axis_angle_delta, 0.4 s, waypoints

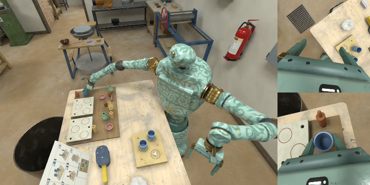R 499 -780 800, 57 -35 -74, -54 -84 -1, 58. L 481 376 1085, 35 3 -94, 10 -100 1, 110. Base. Camera 844 343 1828, -49 -50 -72, -69 72 -3

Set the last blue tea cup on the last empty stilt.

right position: 0.0 0.2 1.5; rotation: 0.41 0.83 0.39 0.1; gripper: 4.8
left position: 0.0 0.0 0.0
base: 0.0 0.0 0.0
